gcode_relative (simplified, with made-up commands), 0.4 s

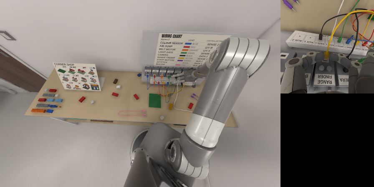R 686 138 187, 33 27 -90, -62 79 2, 11, tips 0 -20 158, 30 124 157, 0 14 160, -30 122 159. Base. Head 33 62. Camera -6 192 923, 39 26 -88, 54 -84 0

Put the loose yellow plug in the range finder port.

G91 G1 X2.4 Y2.9 Z-0.5 A0.0 B0.0 C0.0 S0.0
